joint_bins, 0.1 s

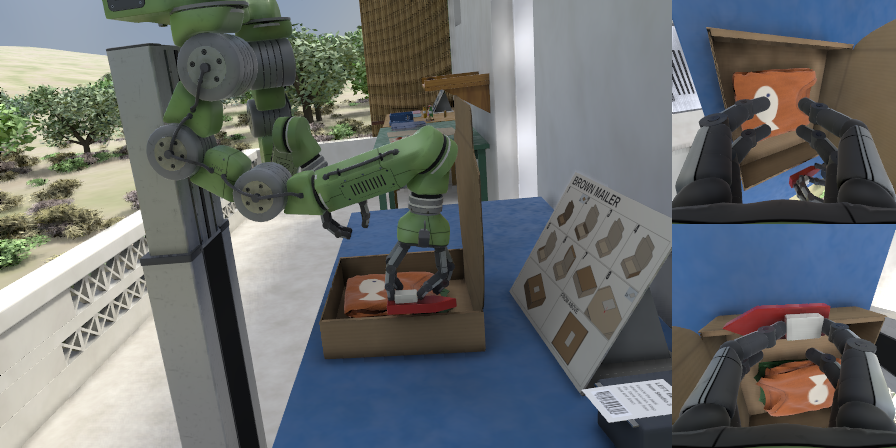R joints 4 -35 81 59 117 151 -66, 393 -224 132, -16 0 -99, -99 1 16, 34, tips 19 -3 144, 18 47 152, -18 35 146, -18 -34 147. L joints -67 -39 26 138 29 -143 -69, 262 48 186, 47 0 -88, 88 1 47, 30, tips 18 23 147, 18 -23 146, -18 -23 146, -18 23 146. Torso joints 779. Base. Camera 397 -1215 544, -14 95 -26, 99 11 -12

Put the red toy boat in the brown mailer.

121 124 128 132 128 129 135 39 128 128 128 128 128 128 128 128 128 128 128 128 128 128 128 128 128 128 128 61 128 128 128 128 128 128 128 128 128 128 128 128 128 128 128 128
